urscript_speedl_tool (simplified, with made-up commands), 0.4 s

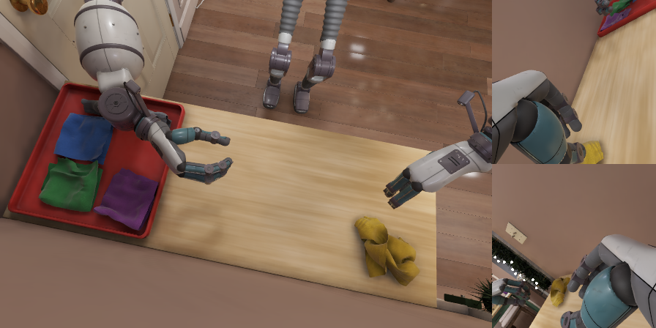R -34 593 208, 98 19 10, 11 0 -99, 32, tips 21 32 153, 30 84 154, 6 84 155. L 378 612 123, -6 97 -23, 88 16 45, 18, tips 21 -39 153, 30 -77 154, 6 -77 154. Base. Camera 765, 3 96 29, 100 -3 0

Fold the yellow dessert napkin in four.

right: speedl(in_tool([0.000, 0.000, 0.000, 0.00, 0.00, 0.00]), a=5)
right: rq_move(187)
right: set_thumb([0.000, 0.000, 0.000])
right: set_index([0.000, 0.000, 0.000])
right: set_middle([0.000, 0.000, 0.000])
left: speedl(in_tool([-0.053, -0.016, 0.044, 0.10, -0.11, 0.66]), a=5)
left: rq_move(216)
left: set_thumb([0.000, 0.000, 0.000])
left: set_index([0.000, 0.000, 0.000])
left: set_middle([0.000, 0.000, 0.000])
set_base([0.000, 0.000, 0.000])
